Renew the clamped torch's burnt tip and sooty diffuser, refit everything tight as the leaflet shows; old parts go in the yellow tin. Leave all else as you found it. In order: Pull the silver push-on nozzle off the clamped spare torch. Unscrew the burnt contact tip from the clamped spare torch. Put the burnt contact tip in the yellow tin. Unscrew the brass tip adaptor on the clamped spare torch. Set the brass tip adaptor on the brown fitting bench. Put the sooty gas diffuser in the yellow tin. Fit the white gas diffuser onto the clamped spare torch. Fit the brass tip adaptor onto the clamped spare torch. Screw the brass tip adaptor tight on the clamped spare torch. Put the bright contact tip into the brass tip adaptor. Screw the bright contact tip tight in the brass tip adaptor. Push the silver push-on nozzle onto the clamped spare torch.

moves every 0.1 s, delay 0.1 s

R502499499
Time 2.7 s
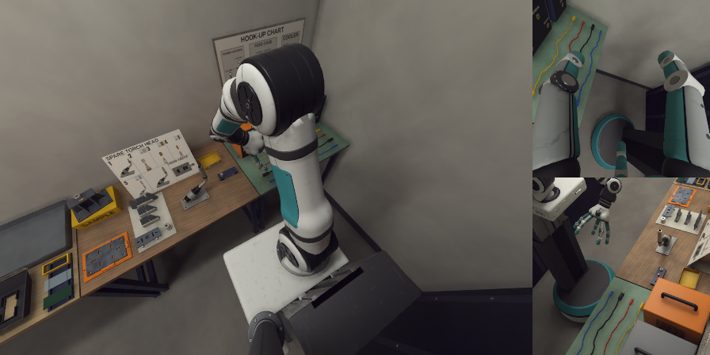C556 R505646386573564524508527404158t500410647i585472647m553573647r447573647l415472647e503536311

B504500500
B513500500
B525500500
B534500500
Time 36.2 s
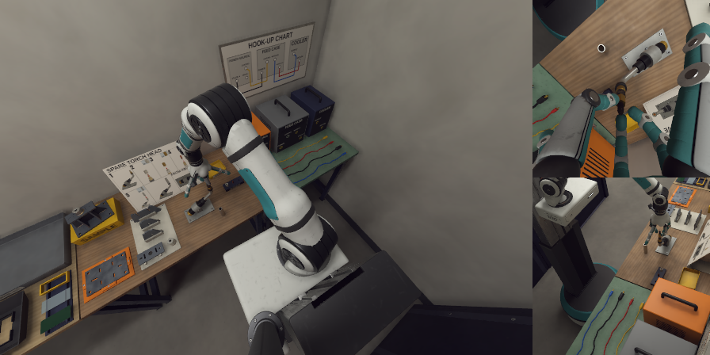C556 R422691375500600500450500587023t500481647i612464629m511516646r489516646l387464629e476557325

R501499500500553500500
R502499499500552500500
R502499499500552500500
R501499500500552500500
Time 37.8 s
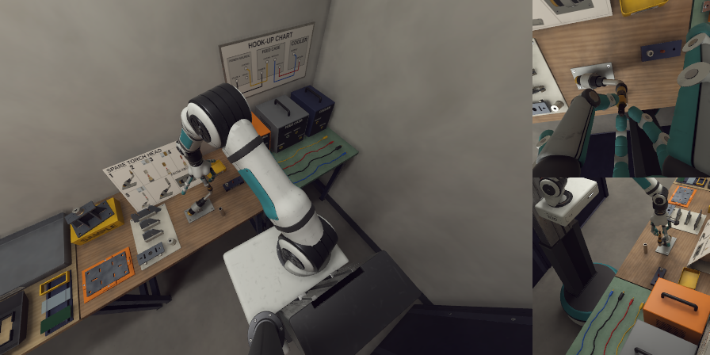C556 R422691375500600500587500450023t500481647i612464629m511516646r489516646l387464629e476557325

hold
R502499499t500504500m498497500r502497500
Rt500505500
Rt500505500m497497500r503497500
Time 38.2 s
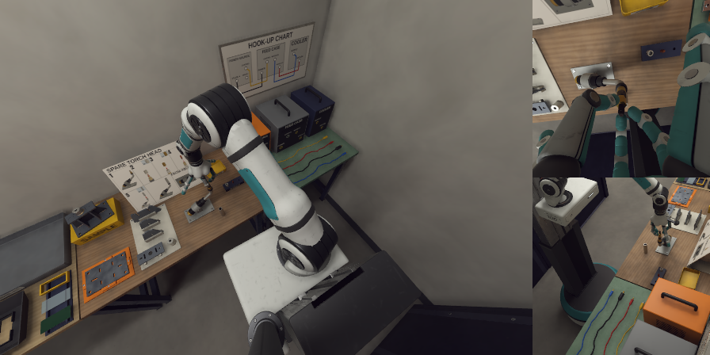C556 R422691374500600500587500450020t500483647i612464629m511514646r489515646l387464629e476557325

Rt500505500m497496500r503496500
Rt500505500m497496500
Rt500505500m497496500r503496500
Rt500505500m497496500r503496500
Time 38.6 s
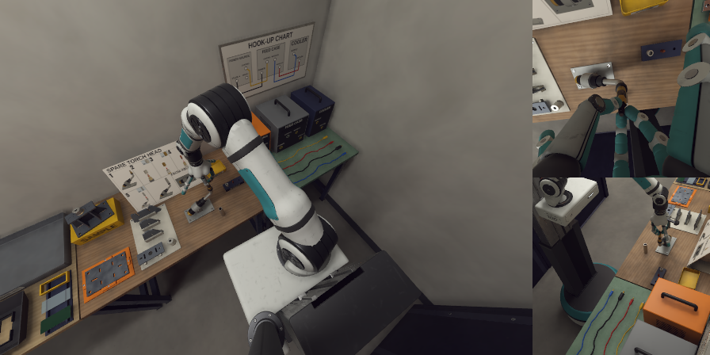C556 R422691374500600500587500451009t500489647i612464629m508511647r492511647l387464629e476557325

Rt500501499m499499499r501499499
Rt500506496i498500502m496495496r503495496l502500502
Rt500512492i494502505m494491493r506492493l506502505
Rt500514491m492489492r508490492
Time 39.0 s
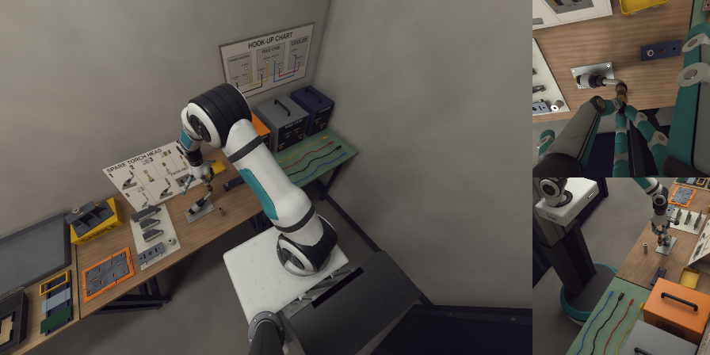C556 R422691374500600500587500451006t500491646i611464631m507509646r493510646l389464631e476557325

Ri494502505r507490493l506502505
R502498500500491500500i494502505m493490493l506502505
R502498500500480500500i494502505l506502505
R501498499500467501500i494502504l506502504
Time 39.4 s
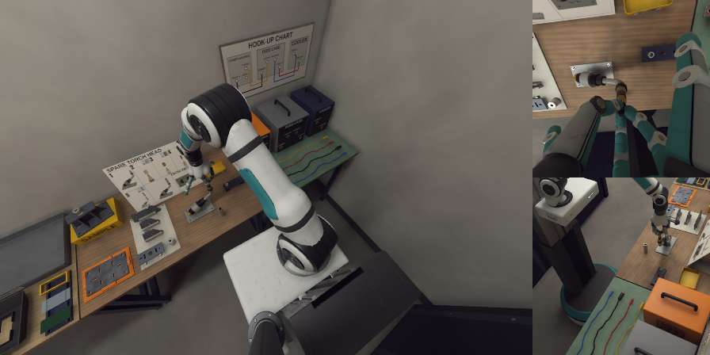C556 R422691375500600500591500459005t500491646i604466637m506509646r493509646l396466636e476557325

R501498499500455501500i494502504r508491493l506502504
R502498500500448500500i494502504l506502504
R502498500500447500500i493502504l507502504
R502498500500447500500
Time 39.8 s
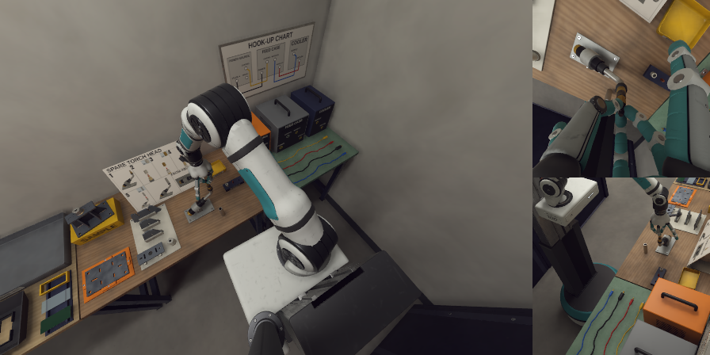C556 R422691374500600500597500525005t500491646i597469642m506509646r493509646l403469641e476557325

R502498500500447501500
R502498500500447501500i497501501l503501501
R502498500501447500500
R502498500501447500500i497501501l503501501
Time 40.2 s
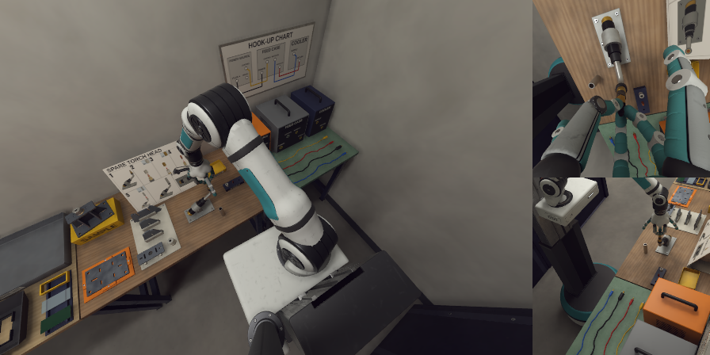C556 R422691374500600500542500591005t500491646i591470644m506509646r493509646l409470644e476557325

R502498501500447500500
R502498501500447500500
R501498501500447500500
R501498501500447501500
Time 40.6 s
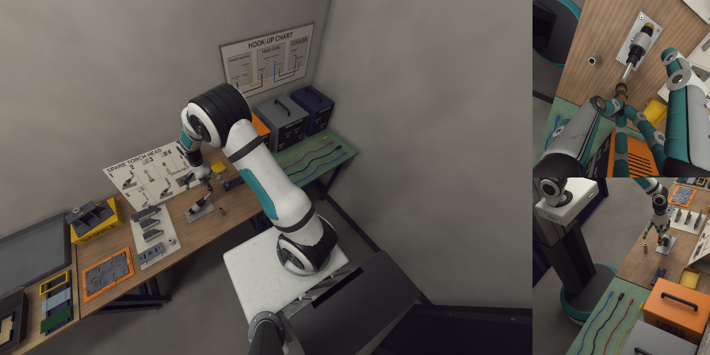C556 R422691374500600500474500596005t500491646i589471645m507508646r493509646l410471645e476557325

R501498501500447501500
R501498501501447500500m493491493r507492494
R501498501501447500500
R501498501500447501500
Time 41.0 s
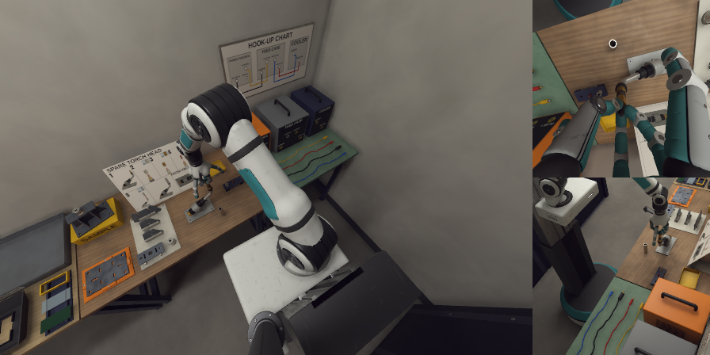C556 R422691374500600500408500540005t500491646i589471645m507508646r493509646l410471645e476557325

R501498501500447501500
R500498501501447500500
R500498501501447500500
R500498501500447500500
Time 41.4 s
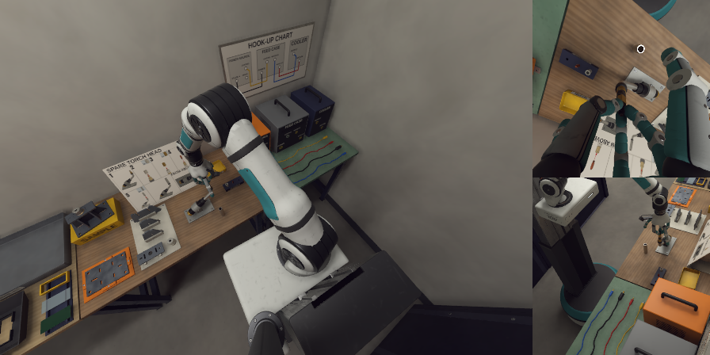C556 R422691374500600500404500472005t500491646i589471645m507509646r493509646l410471645e476557325

R500498501500447501500
R500498500500447501500
R500498500501447501500
R500498500501447501500
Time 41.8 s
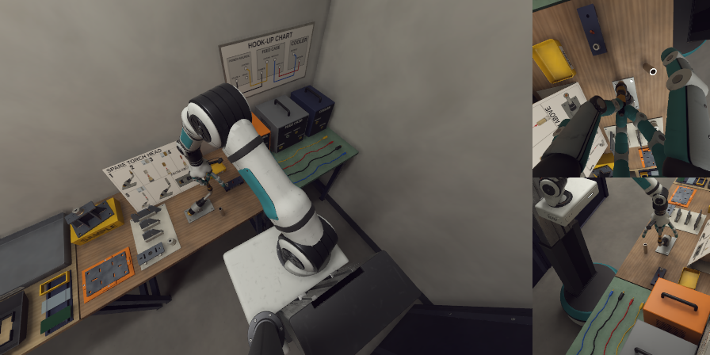C556 R422691374500600500461500408005t500491646i589471645m507509646r494509646l410471645e476557325

R500498500500447500500
R501498500500447500500
R501498500500452501500
R501498499500462501500
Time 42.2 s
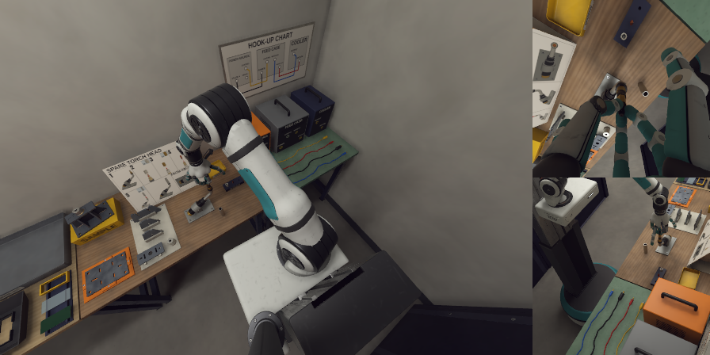C556 R422691375500600500536500407005t500491646i589471645m507509646r493509646l410471645e476557325

R501498499501474501500
R501498499501488500500
R501498500500497500500
hold
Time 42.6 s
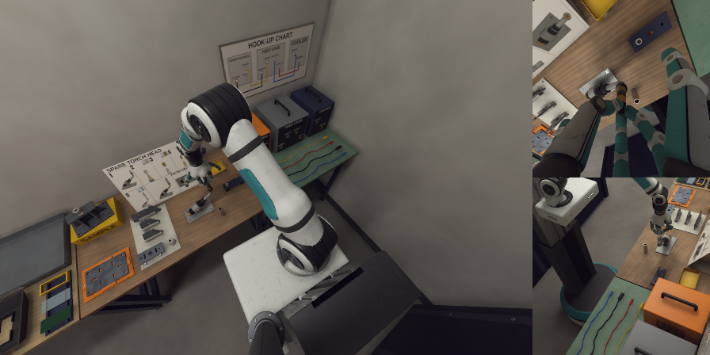C556 R422691374500600500557500418005t500491646i589471645m507509646r493509646l410471645e476557325

hold
Rt500507496m495495496r504495497
R501498499500501500500t500501500m500499500r500499500
Rt500499500m501500500r500501500
R501499499500503500500m501500500
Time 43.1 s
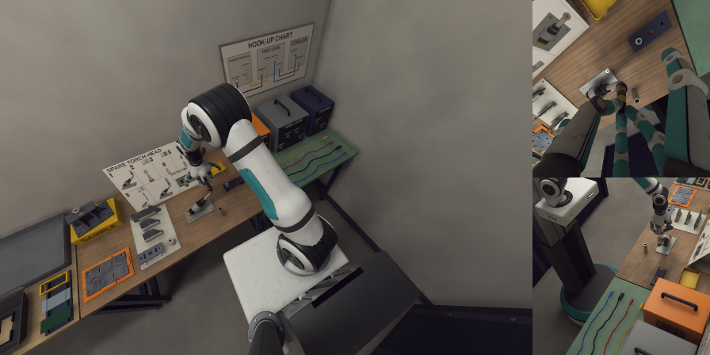C556 R422691374500600500556500417008t500490647i589471645m508510647r493510647l410471645e476557325

R501499500500512500500t500499499m500501499r500501499
R502499500500524500500m500501499r499501499
R502499499500537500500t500496499m501503499r497503499
R502499499500547500500t500497500m502503499r497503500
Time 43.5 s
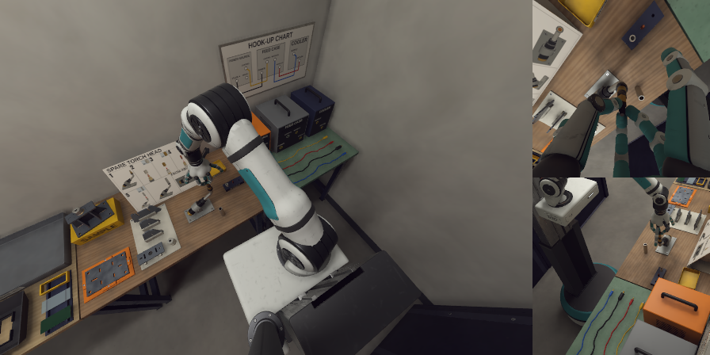C556 R422691375500600500534500406010t500489646i589471645m508511646r492512646l410471645e476557325

R501499500500552500500t500496500i506498497m501502500r498502500l495498497
R502499500500553500500t500497501i512496493r500500501l488496493
R502499499500553500500i513496492r500500501l487496492
R502499499500553500500i513496491m500500501l485495490
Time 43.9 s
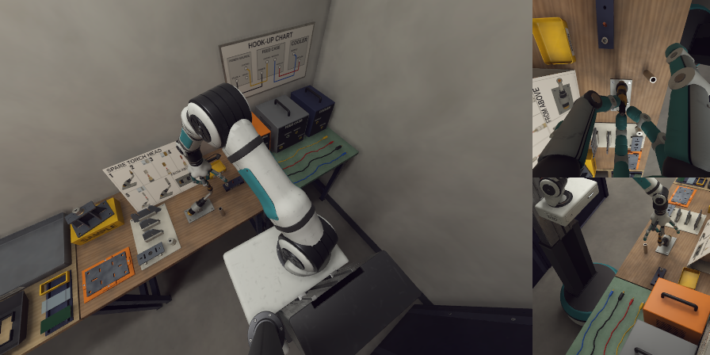C556 R422691375500600500459500409017t500484646i597468641m510513646r490514646l403468641e476557325

R501499500500553500500i510497493l488496492
R501499500500553500500i507498495l491497493
R501499500500553500500i506498496
R502499499500553500500i505498496l498499498
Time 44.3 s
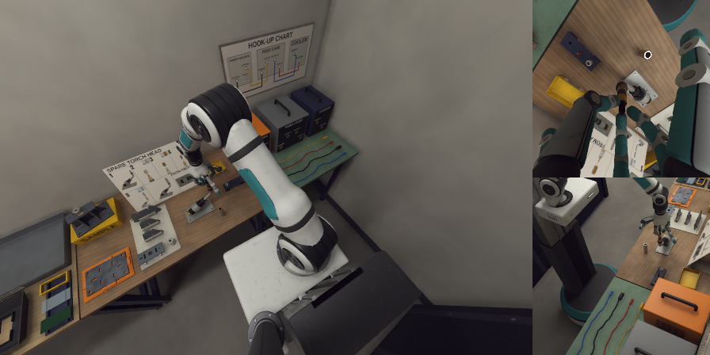C556 R422691375500600500403500475018t500484646i609465632m510514647r490514647l389464631e476557325

R502499499500552500500
R501499500500552500500l499500499
R501498500500553500500
R502499499500553501500
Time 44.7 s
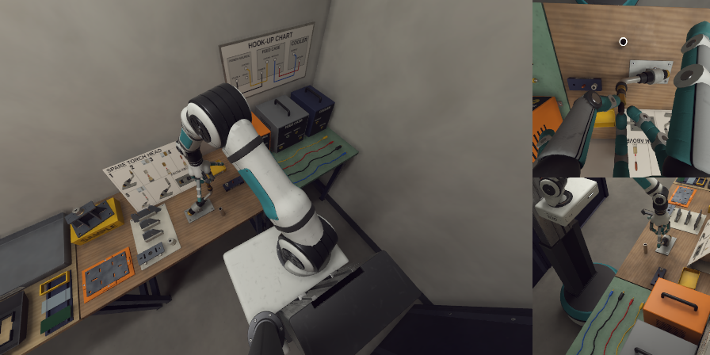C556 R422691375500600500409500542018t500484646i613463629m510514647r490514647l388463629e476557325

R502499499500553501500
R501499500500553500500
R501498500499553500500
R501499500500553500500
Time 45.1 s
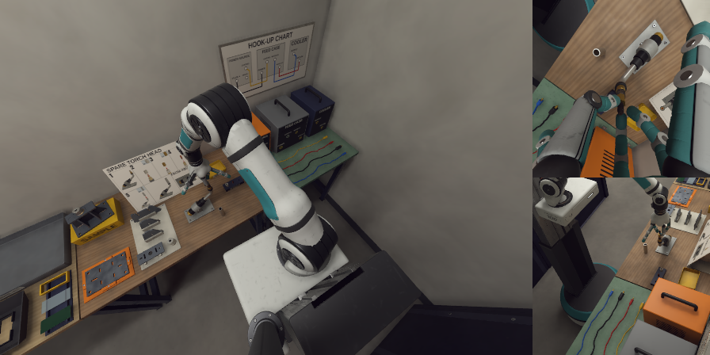C556 R422691375500600500467500594018t500484646i613463629m510514647r490514647l387464629e476557325

R502499500500553500500
R502499499500552500500
R502499499500552500500
R501499499500553500500
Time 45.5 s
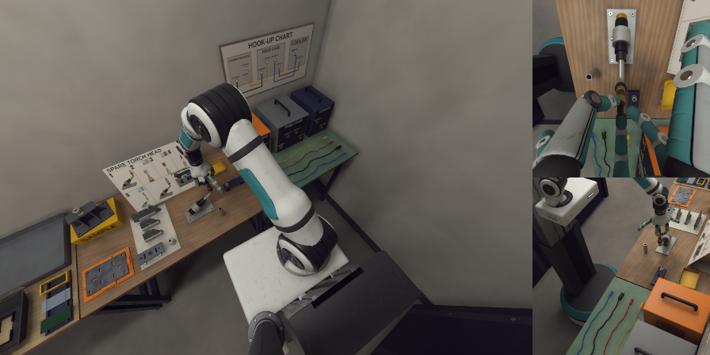C556 R422691375500600500552500585018t500484646i613463629m510514647r490514647l387464629e476557325

R501499500500553500500
R502499500500553500500
R502499499500553500500
R502499499500553500500
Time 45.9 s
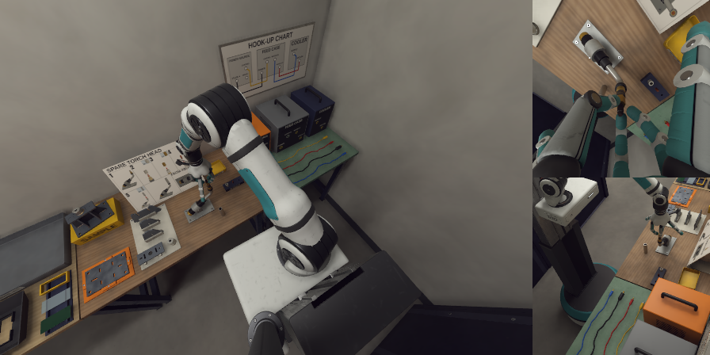C556 R422691374500600500597500522018t500484646i613463629m510514647r490514647l387464629e476557325

R501499500500552500500
R501499500500545500500
R502499499500535500500
R502499499501521500500
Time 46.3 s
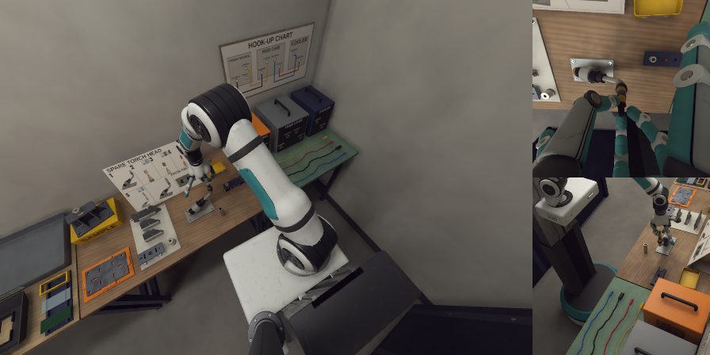C556 R422691375500600499593500462018t500484646i613463629m510514647r490514647l387464629e476557325

R501498500501508500500
R501498500
hold
Rm499499500r500499500
Rt500504500m497496500r502497500
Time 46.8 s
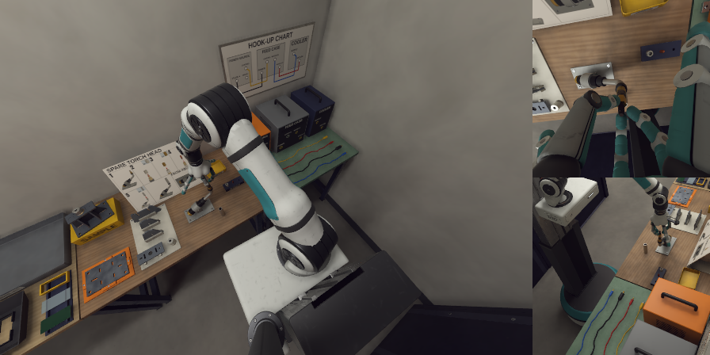C556 R422691375500600500587500451017t500484646i613463629m510514647r490514647l387464629e476557325

Rt500505500m497495500r503496500
Rt500505500m497495500r503496500
Rt500505500m496495500r503496500
Rt500505500m499499499r501499499
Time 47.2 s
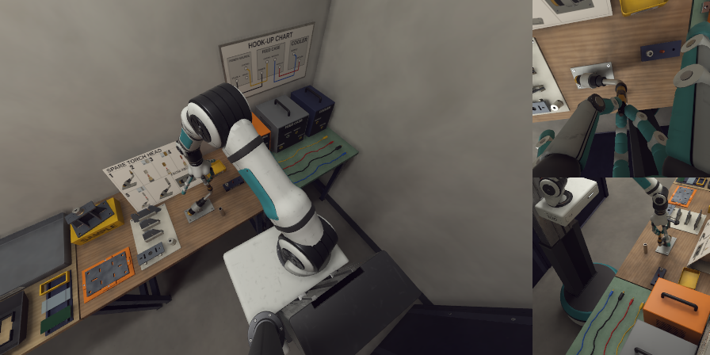C556 R422691375500600500587500451009t500489647i613463629m507510648r492511647l387464629e476557325

Rt500501499m498497498r502498498
Rt500506496i498501502m495493495r505494496l502501502
Rt500510492i495502504m492489492r508490493l505501504
Rt500513491i493503506m490488491r509488492l506502505
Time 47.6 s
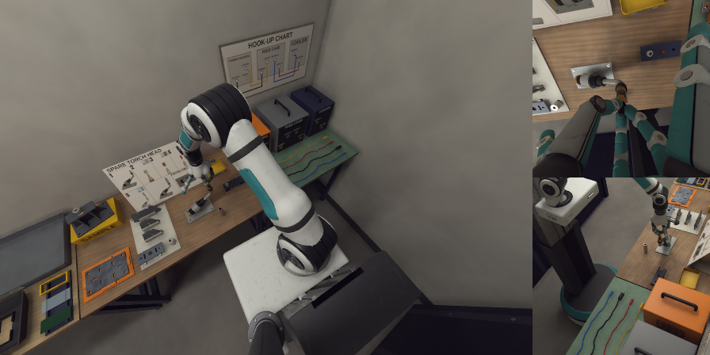C556 R422691375500600500587500451006t500490646i611464631m507508647r493510647l389464631e476557325

Ri494502505l506502505
R501498499500492501500t500512493i494502505l506502505
R501498499500480501500i494502505r508490493l506502505
R501498500500467500500i494502504l506502504
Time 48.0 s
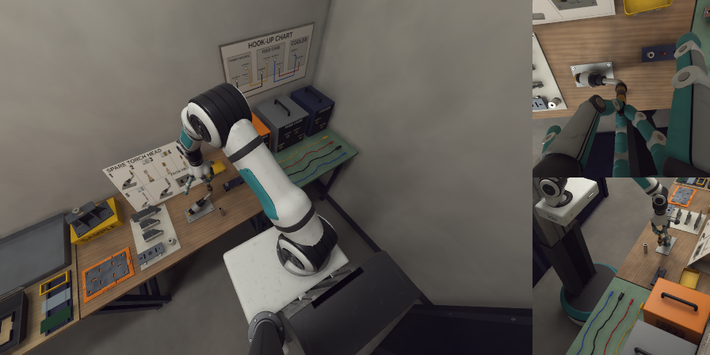C556 R422691374500600500591500459005t500490646i604466637m507508647r493509646l396466636e476557325

R501498500500455500500i494502504l506502504
R501499499500449500500i495502503l507502504
R501498499500447500500i494502503l507502504
R502498499500447500500i495501503l507502504
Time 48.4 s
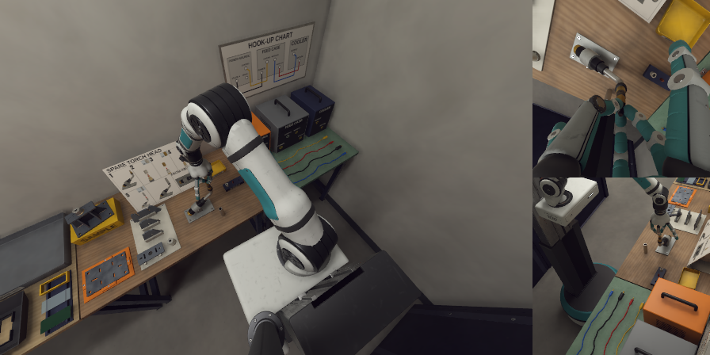C556 R422691374500600500594500534005t500490646i596469642m506508647r493509647l404469642e476557325

R502499500500447501500i495501503l506502503
R502498500500447501500i495501502l505502502
R502498500500447500500i498501501m492490492
R502499500500447500500t500513492i498501501
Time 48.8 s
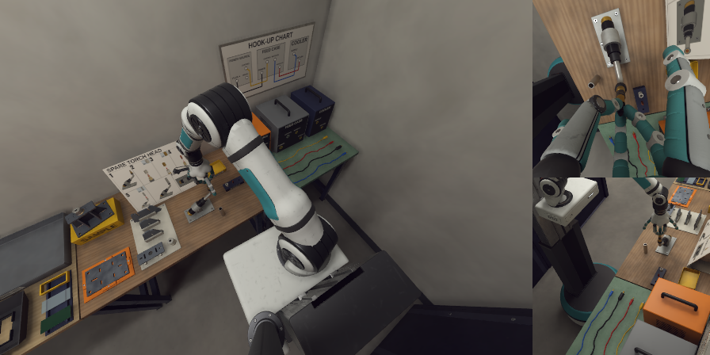C556 R422691374500600500550500586005t500490646i591470645m506508647r493509646l410471645e477557325

R502498500500447500500
R502498500500447500500
R502498500500447500500
R502498501500447501500
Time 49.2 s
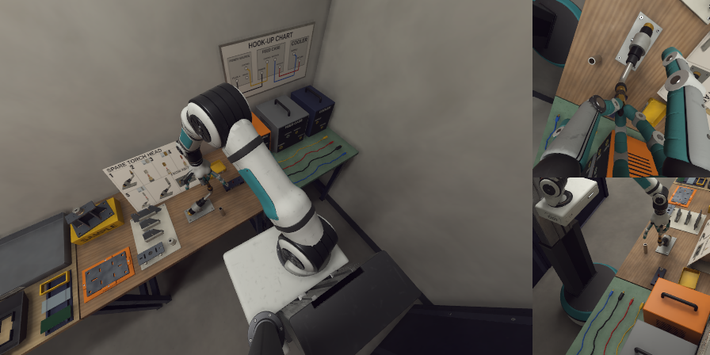C556 R422691374500600500464500593005t500490646i590471645m506508647r493508646l411471645e477557325

R502498501500447501500
R501498501501447500500
R501498501501447500500
R501498501500447500500
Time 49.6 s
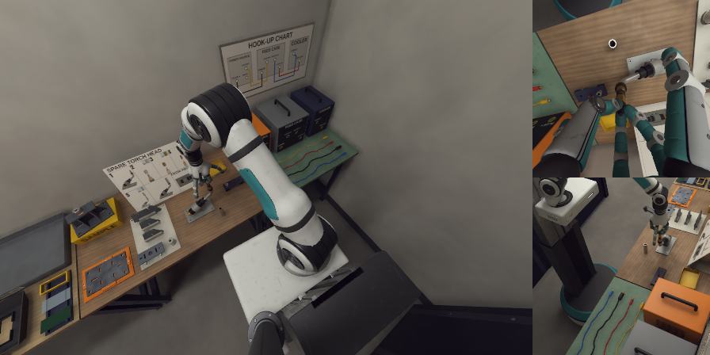C556 R422691374500600500413500549004t500490646i590471645m506508647r493508646l411471645e477557325

R501498501500447500500
R501498501500447501500
R501498501501447501500
R501498501501447501500
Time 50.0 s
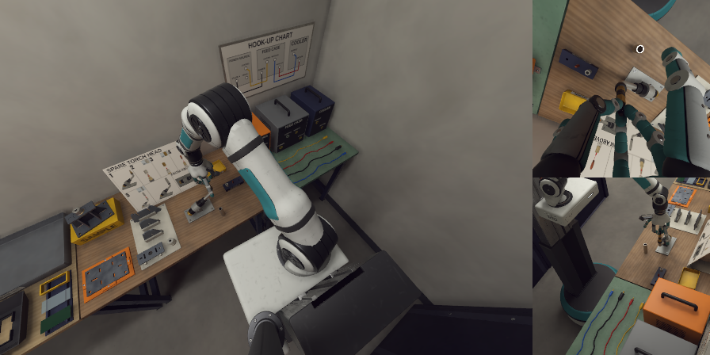C556 R422691374500600499404500472005t500490646i590471645m507508647r493509646l411471645e476557325

R500498501501447500500
R500498501500447500500
R500498501500447500500
R500498501500447501500
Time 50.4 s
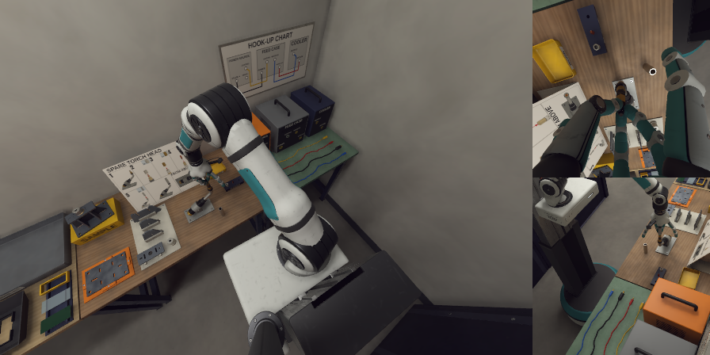C556 R422691374500600499452500412005t500490646i590471645m507508647r493509646l411471645e476557325

R500498500501447501500
R500498500501447501500
R500498500500452501500
R500498500500461500500
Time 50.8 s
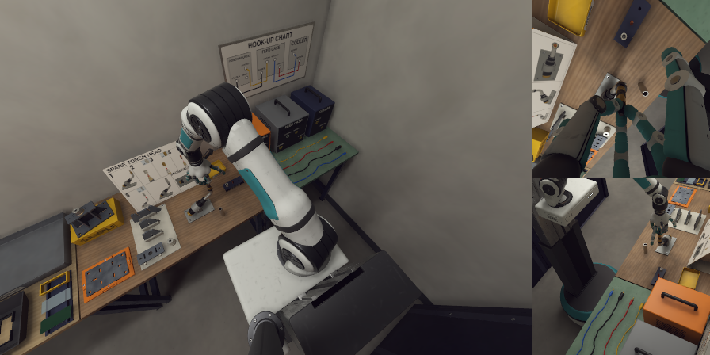C556 R422691374500600500536500407005t500491646i590471645m507508647r493509646l411471645e476557325

R501498500500474500500
R501498500500488501500
Ri499500500m491490493r509491493
hold
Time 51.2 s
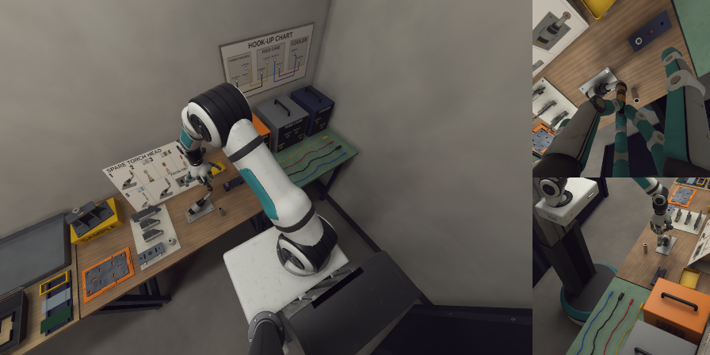C556 R422690374500600499557500418005t500491646i590471645m507508647r493509647l411471645e477557325

hold
Rt500507496m495494496r505495496
Rt500501500m499499500r500499500
R500499499501501500500t500499500m500500499r499500500
R501499499500503500500m500500499
R501499499500512500500t500499499m500500499r500500499
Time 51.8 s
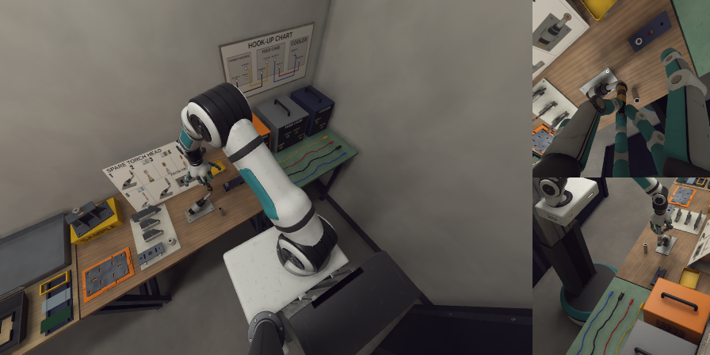C556 R422690374500600500556500417008t500489646i589471645m508509648r492510647l411471645e476556325

R501499500500524500500t500499499m500501499r499501499
R501499500500538500500t500495500i504499499m502504499r497504499l497499499
R502499500500548500500i513496493m502505499l489496494
R502499499500552500500t500496501i515495491r498503500l483494490
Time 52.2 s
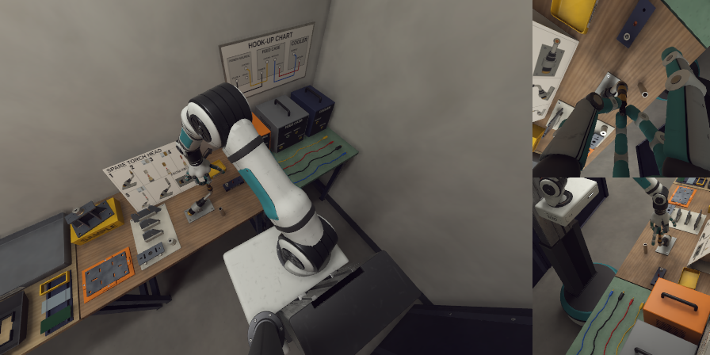C556 R422690375500600500506500400015t500485646i594469643m510513646r490513646l408470643e477557325

R502499499500553500500i512496492m501502500
R502499499500553500500i510497492l489497492
R501499500500553500500i509497493m500499500l492497493
R501499500500553500500i507498494l493498495
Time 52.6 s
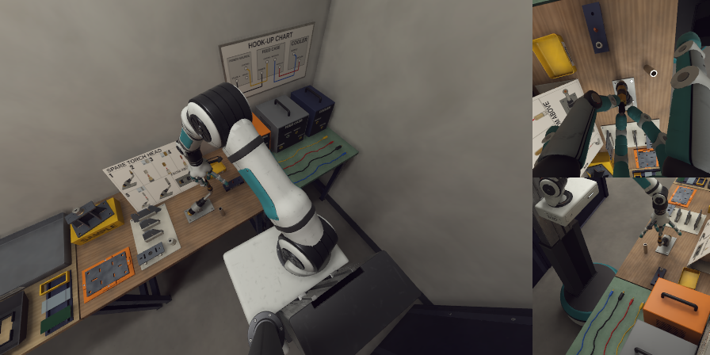C556 R422690375500600500433500426019t500483647i608465633m511514646r490514646l392465633e477556325

R501499499499553500500
R502499499499554500500
R502499500500554500500
R502499500500553500500
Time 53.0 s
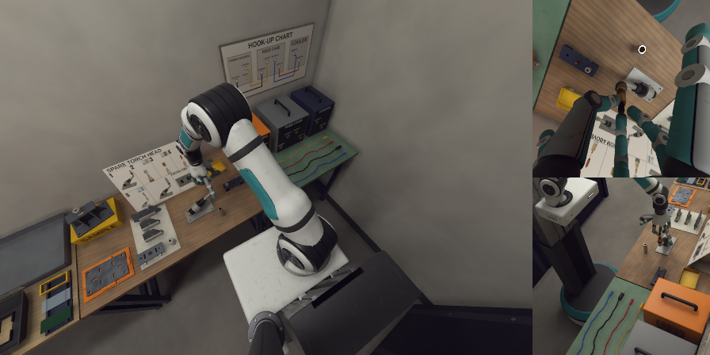C556 R422690375500600500400500496018t500483647i612464630m510514646r490514646l387464629e477557325

R501499499500553500500
R501499500500548500500
R501499500500538500500
R502499500500526500500
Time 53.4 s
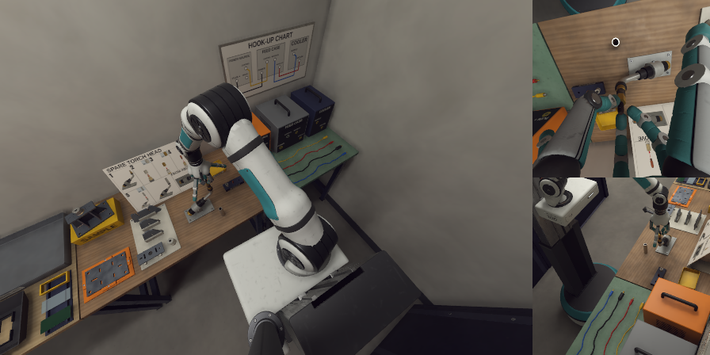C556 R422690375500600500417500556018t500483647i612464630m510514646r490514646l387464629e476557325

R502499499500512500500
hold
hold
Rt500501500m499499500
Rt500505500m497497500r502497500
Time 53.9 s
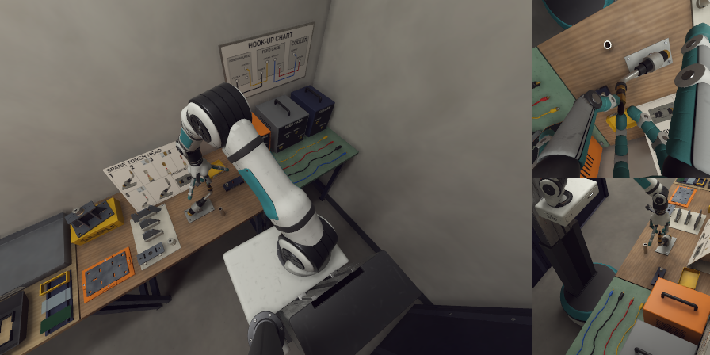C556 R422690374500600500428500569018t500483647i612464630m510514646r490514646l387464629e476557325

Rm497496500
Rt500505500m497496500r503497500
Rt500501500m497496500r503496500
Rt500500499m497496500
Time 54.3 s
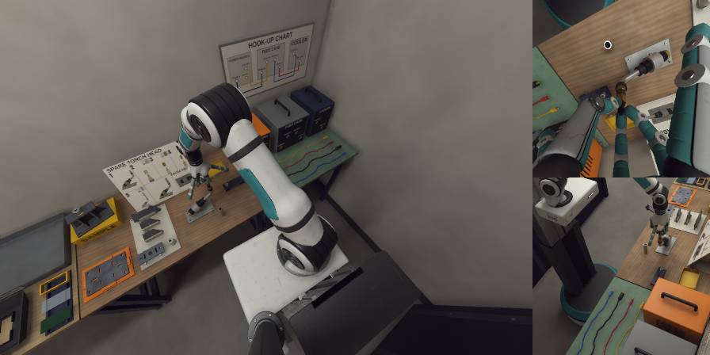C556 R422690374500600500428500569010t500488647i612464630m507510647r492511646l387464629e476557325

Rm497496500r503496500
Rm499500499r503496499
Rr504495500
Rt500503499m497496498r502498499
Rt500508496i498501502m494492496r504495496l504501503
